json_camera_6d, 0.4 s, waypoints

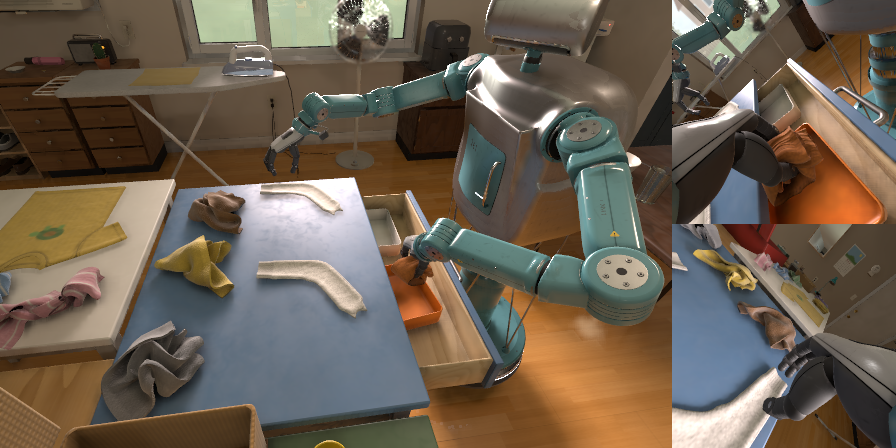R -170 -173 1144, -9 79 60, -94 13 -31, 45, tips 15 17 124, 21 77 125, 4 77 125. L 199 118 912, -1 78 63, 26 61 -75, 11, tips 15 -33 124, 21 -59 126, 4 -58 125. Base. Camera 785, 1 -78 -63
{"right": {"position": [-0.170, -0.173, 1.144], "rotation": [0.324, 0.595, -0.735, -0.942, 0.131, -0.309], "gripper": 0.045, "thumb": [0.015, 0.017, 0.124], "index": [0.021, 0.077, 0.125], "middle": [0.004, 0.077, 0.125]}, "left": {"position": [0.199, 0.118, 0.912], "rotation": [0.965, -0.162, 0.208, 0.264, 0.608, -0.749], "gripper": 0.011, "thumb": [0.015, -0.033, 0.124], "index": [0.021, -0.059, 0.126], "middle": [0.004, -0.058, 0.125]}, "base": [0.000, 0.000, 0.000]}

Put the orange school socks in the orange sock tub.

{"right": {"position": [-0.170, -0.173, 1.144], "rotation": [0.324, 0.595, -0.735, -0.942, 0.131, -0.309], "gripper": 0.045, "thumb": [0.015, 0.017, 0.124], "index": [0.021, 0.077, 0.125], "middle": [0.004, 0.076, 0.125]}, "left": {"position": [0.198, 0.158, 0.945], "rotation": [0.965, -0.160, 0.209, 0.263, 0.608, -0.749], "gripper": 0.009, "thumb": [0.016, -0.034, 0.124], "index": [0.021, -0.059, 0.125], "middle": [0.004, -0.057, 0.125]}, "base": [0.000, 0.000, 0.000]}
